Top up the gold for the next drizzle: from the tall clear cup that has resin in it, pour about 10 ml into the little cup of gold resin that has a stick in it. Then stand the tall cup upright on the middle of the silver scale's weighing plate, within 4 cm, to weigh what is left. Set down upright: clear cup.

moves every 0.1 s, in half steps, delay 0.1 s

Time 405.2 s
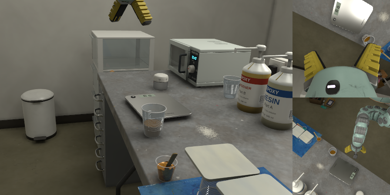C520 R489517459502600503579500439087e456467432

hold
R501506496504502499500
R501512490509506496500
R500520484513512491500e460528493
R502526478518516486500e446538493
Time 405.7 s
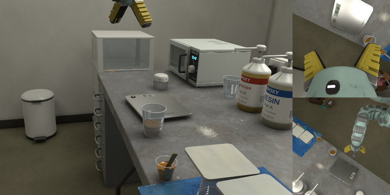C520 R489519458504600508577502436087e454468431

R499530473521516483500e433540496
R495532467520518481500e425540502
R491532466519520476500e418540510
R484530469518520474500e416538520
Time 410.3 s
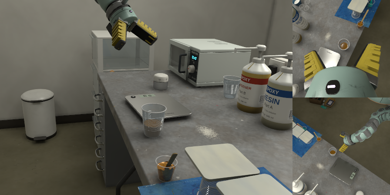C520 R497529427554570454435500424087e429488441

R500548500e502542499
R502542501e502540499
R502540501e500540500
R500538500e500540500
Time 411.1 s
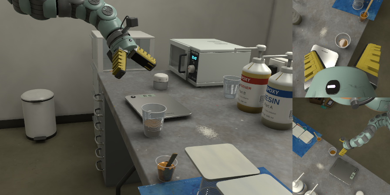C520 R497548427554570454435500424087e429506441

R500542500e500544500
R500544500e500544500
R500542500e500544500
R500538500e500542500
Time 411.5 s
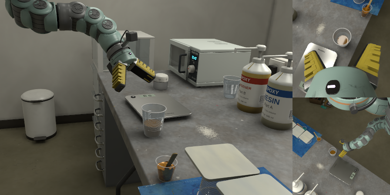C520 R497557427554570454435500424087e429515441

R500528500e500536500
R500514500e500518500
Re500504500
hold
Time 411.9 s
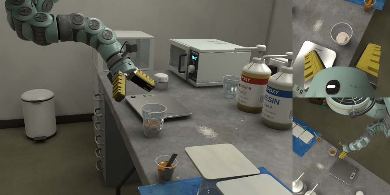C520 R497563427554570454435500424087e429522441

hold
hold
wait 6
R502502499
R505514495497502497500e500518506
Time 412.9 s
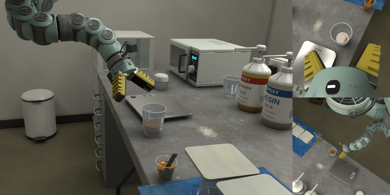C520 R497563427554570454435500424087e429522441

R510526493494504492500e504532509
R515538490489506487500e507540510
R519546483486508484500e511546511
R525550478485508486500e516550517
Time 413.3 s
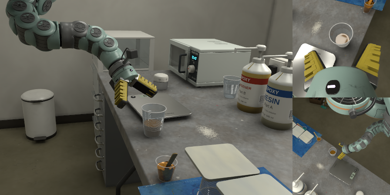C520 R500568425557565449433500426087e430528442

R530548475487506486500e521548520
R530536475491502489500e522536517
R529524477492500492500
R522516481495500495500
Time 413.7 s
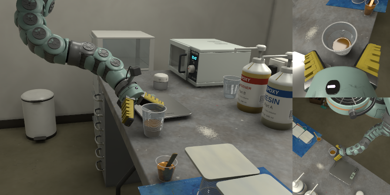C520 R506578419560554441430500429087e435538446

R514510487497500497500
R507504491
hold
hold
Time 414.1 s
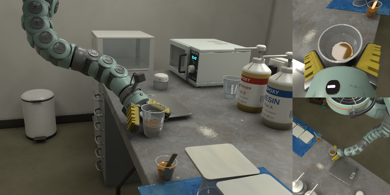C520 R509580416562550439430500429087e438540447

R500500500500500500464
hold
hold
hold
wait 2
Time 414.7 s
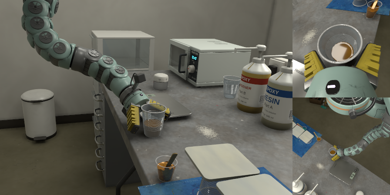C520 R509580416562550439430500429087e438540447

hold
hold
hold
hold
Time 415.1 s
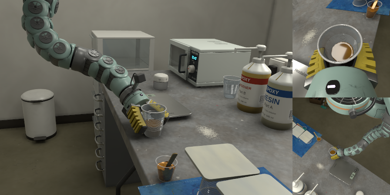C520 R509580416562550439430500429060e438540447

hold
hold
hold
R500500500500500500497
hold
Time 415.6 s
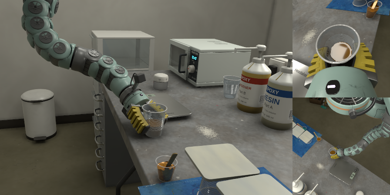C520 R509580416562550439430500429053e438540447

hold
hold
hold
hold
hold
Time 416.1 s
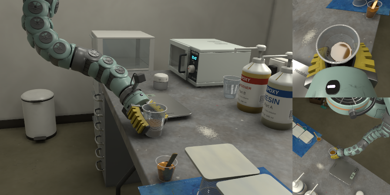C520 R509580416562550439430500429052e438540447

R501478496505504497500
R504458493511506497500
R509460482518510495500
R517474469525514492500
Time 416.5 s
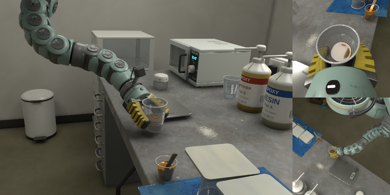C520 R509575415561553441428505431052e438537445

R522490458527516491500
R524500453529516492500
R523502448529518492500
R524502451532518490500
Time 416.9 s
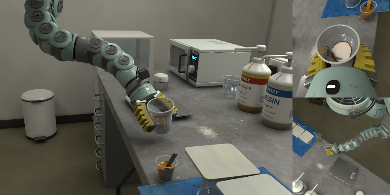C520 R514573405557561445421523443052e443533439

R524502451532518490500
R524502451530518490500
R524502453530518490500
R521502456531516492500
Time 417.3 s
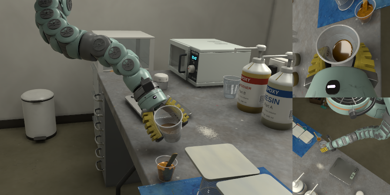C520 R519574394556568452417541461052e451530433

R517500461532510490500
R511498468533506486500
R503498476529504485500
R505494483524500488500
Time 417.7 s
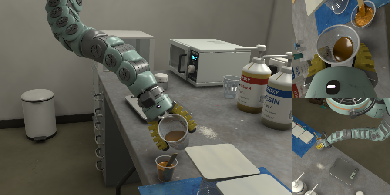C520 R522573386559572465420556479052e458527428

R501498488519500493500
R504496493512498493500
R499498496505500495500
R501498498502500499500
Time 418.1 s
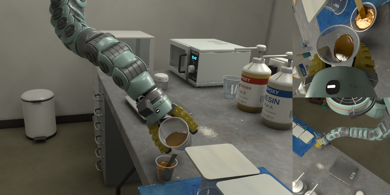C520 R522573383564572474424563486052e459526425

hold
hold
hold
hold
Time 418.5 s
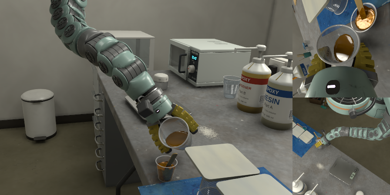C520 R522573383564572474424563486052e459526424

hold
hold
hold
hold
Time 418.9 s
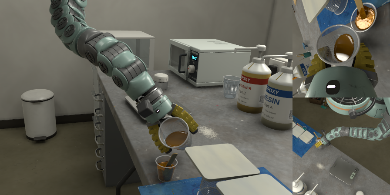C520 R522573383564572474424563486052e459526424

hold
hold
R497498495507498496500
R495496488514496494500
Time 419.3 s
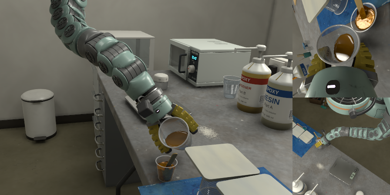C520 R522573383564572475424563486052e459526424

R492492483519498491500
R493492488522500489500
R496490491520500489500
R499490496519498491500
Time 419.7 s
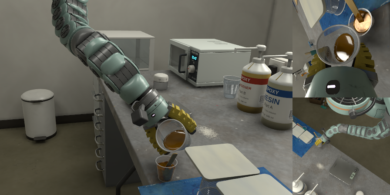C520 R521571380570570485429570495052e459525420

R498492499517500492500
R501490498512500493500
R500494500509500496500
R500496500507500498500
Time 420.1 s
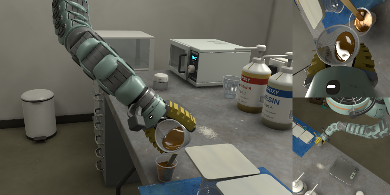C520 R521569380574567493433575503052e459524416

hold
hold
hold
hold
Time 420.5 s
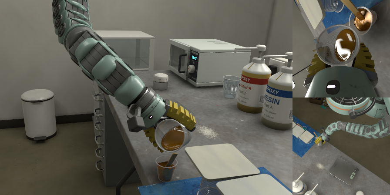C520 R520569380575566495434575504052e460523416

hold
hold
hold
hold
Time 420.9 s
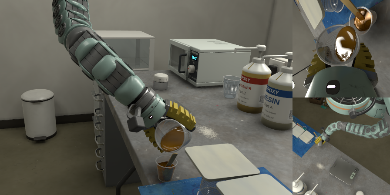C520 R520569380575566494434575504052e460523416

hold
hold
hold
hold
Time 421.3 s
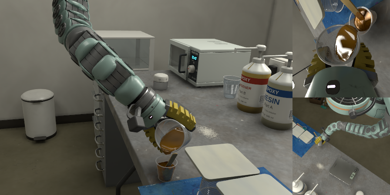C520 R520569380575566494434575504052e460523416

hold
hold
hold
hold
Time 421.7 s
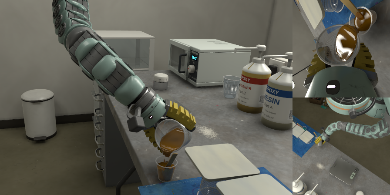C520 R520569380575566494434575504052e460523416

hold
hold
hold
R500498500501500498500
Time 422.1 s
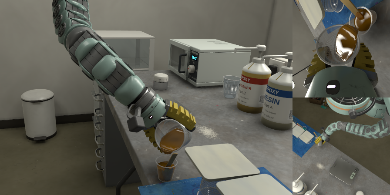C520 R520569380575566494434575504052e460523416

R500498500502500499500
hold
hold
hold
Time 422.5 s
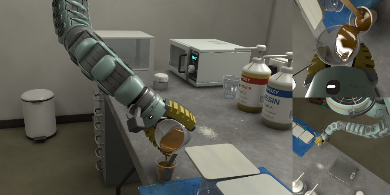C520 R520569380575566495434575505052e460523415

hold
hold
hold
hold
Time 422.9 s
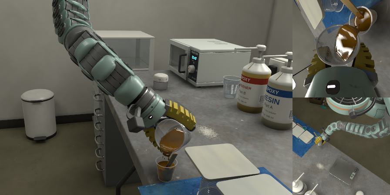C520 R520569380575566495434575505052e460523415

hold
hold
R500500500501500498500
hold
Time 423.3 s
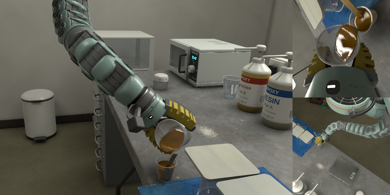C520 R520569380575566495434575505052e460523415

hold
hold
hold
hold
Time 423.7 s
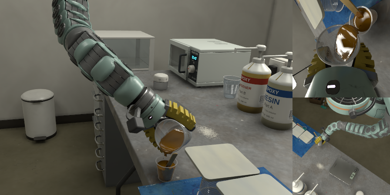C520 R520569380576565495435576505052e459523415

hold
hold
hold
hold
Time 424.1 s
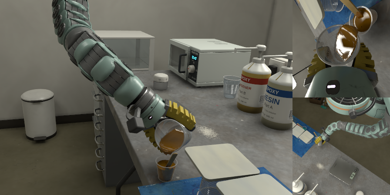C520 R520569380576565495435576505052e459523415

hold
hold
hold
hold
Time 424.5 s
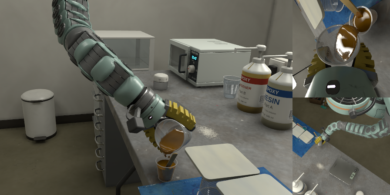C520 R520569380576565495435576505052e459523415

hold
hold
hold
hold
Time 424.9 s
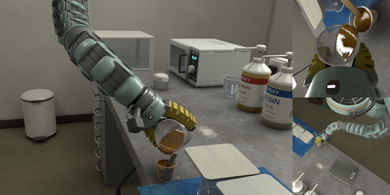C520 R520569380576565495435576505052e459523415

hold
hold
hold
R500498500502500501500
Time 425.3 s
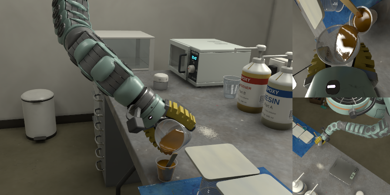C520 R520569380576565495435576505052e459523415

hold
hold
hold
hold
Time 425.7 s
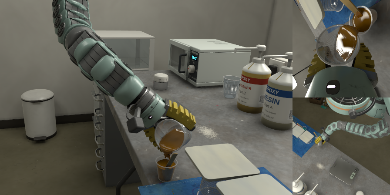C520 R520569380575565496435576506052e460523415

hold
hold
hold
hold
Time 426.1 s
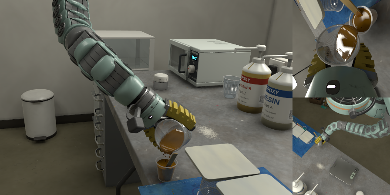C520 R520569380575565496435576506052e460523415

hold
hold
hold
hold
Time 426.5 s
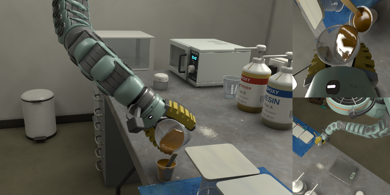C520 R520569380575565496435576506052e460523415

hold
hold
hold
hold
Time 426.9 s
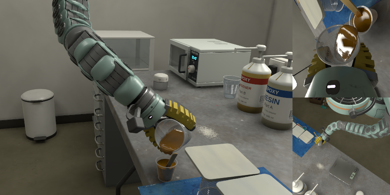C520 R520569380575565496435576506052e460523415

hold
hold
hold
hold
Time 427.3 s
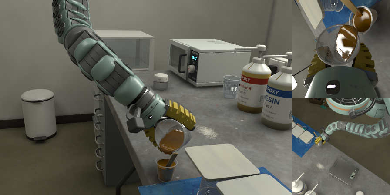C520 R520569380575565496435576506052e460523415

hold
hold
hold
hold
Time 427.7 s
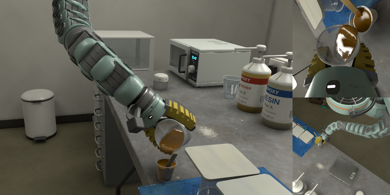C520 R520569380575565496435576506052e460523415

hold
R500506500490500506500
R502512501481500509500
R501516504476500512500
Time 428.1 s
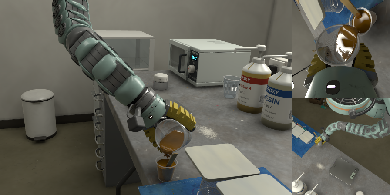C520 R521570380574567493433574502052e460523416

R501514504474500511500
R501510502476500510500
R503510505483500510500
R501508502486500506500
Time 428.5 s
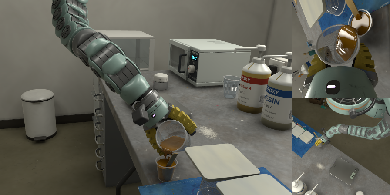C520 R521573381568571481427567490052e460526421

R502504501489500503500
hold
hold
hold
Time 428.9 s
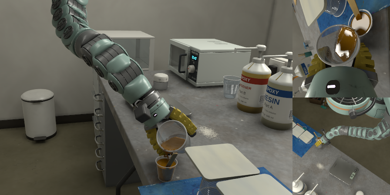C520 R521574381566572477425565486052e460526423

hold
hold
hold
hold
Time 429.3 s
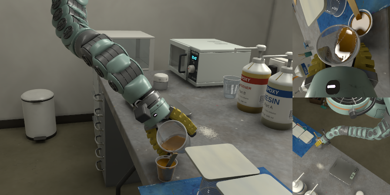C520 R521574381566572477425565486052e460526423

hold
hold
hold
R498500506493500504500
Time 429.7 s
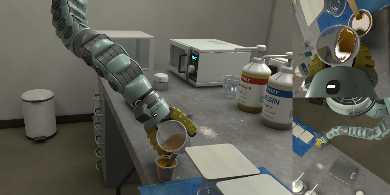C520 R521574381566572477425565486052e460526423

R497502510485500508500
R497504518478500513500
R497502518472500513500
R499500527469498514500
